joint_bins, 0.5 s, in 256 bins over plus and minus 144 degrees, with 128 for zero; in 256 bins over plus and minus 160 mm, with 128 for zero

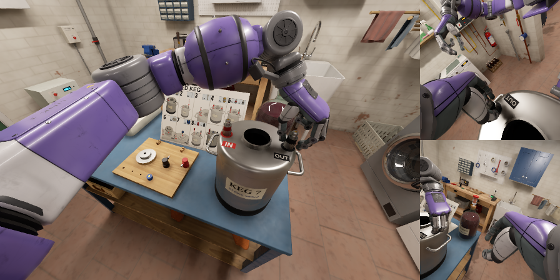R joints 122 95 -62 122 -79 64 -151, 435 -314 392, 17 32 -93, 97 10 21, 20, tips 15 29 125, 24 64 125, 6 64 125, -10 40 66. L joints 121 16 -77 79 115 -76 -44, 484 -85 289, 0 -1 -100, 31 95 0, 25, tips 17 -28 124, 24 -67 125, 6 -69 125, -10 -42 56. Torso joints 398. Base. Head 18 43. Camera 176 26 524, 70 23 -68, 32 -95 0

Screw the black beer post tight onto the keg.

128 128 128 128 128 128 128 53 128 128 128 128 128 128 128 128 128 128 128 128 132 133 123 139 120 139 153 63 127 129 128 128 129 128 128 128 128 128 128 128 127 128 128 128 128 128
